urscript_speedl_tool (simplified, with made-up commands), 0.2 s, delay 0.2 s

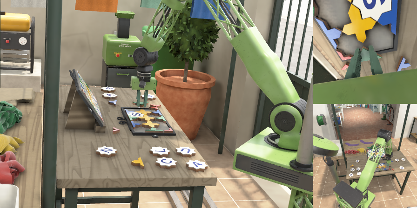R -8 672 2146, 0 100 0, -98 0 -21, 21. Base. Camera 699, 3 29 96, 100 -9 0

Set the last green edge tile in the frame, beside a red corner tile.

speedl(in_tool([0.001, 0.000, 0.023, 0.00, 0.00, 0.00]), a=5)
rq_move(231)
set_base([0.000, 0.000, 0.00])
